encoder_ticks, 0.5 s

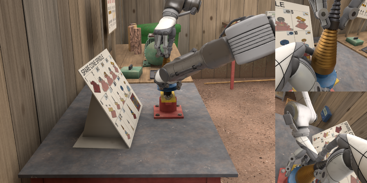R joints 122 51 -133 117 88 -6 28, 619 -79 253, 0 0 -100, 50 86 0, 12, tips 16 36 133, 26 67 135, 1 61 133, -11 44 67. L joints 69 42 -88 87 -88 9 -137, 607 -74 123, -21 -69 -70, -93 36 -6, 42, tips 13 -14 133, 27 -96 135, 7 -49 67, -11 -47 60. Torso joints 710. Base. Camera 666 1177 474, 6 -96 -29, -100 -5 -3
3433,2628,533,3384,3050,1983,2372,12,16,36,133,26,67,135,1,61,133,-11,44,67,2833,2526,1050,3036,1044,2145,494,42,13,-14,133,27,-96,135,7,-49,67,-11,-47,60,710,0,0,2048

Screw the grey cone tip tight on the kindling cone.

3433,2627,532,3384,3045,1983,2378,0,16,55,126,24,53,131,6,57,132,-11,45,61,2834,2525,1050,3035,1046,2147,494,27,5,-62,117,22,-37,117,7,-49,67,-11,-47,60,710,0,0,2048
